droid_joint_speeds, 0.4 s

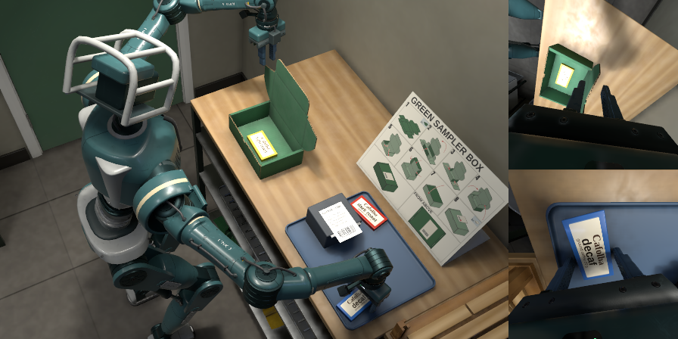R joints 110 74 -124 70 -80 78 -20, 438 -579 17, 1 0 -100, -22 98 0, 72. L joints 113 30 -96 70 -67 98 -35, 537 165 232, -1 -14 -99, 97 22 -4, 30. Torso joints 362. Base. Camera -161 -985 1490, 30 51 -81, 88 -47 3

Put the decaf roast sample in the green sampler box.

[0.00, 0.00, 0.00, 0.00, 0.00, 0.01, 0.00, 0.58, 0.00, 0.00, 0.00, 0.00, 0.00, 0.00, 0.00, 0.73, 0.000, 0.000, 0.000, 0.000]
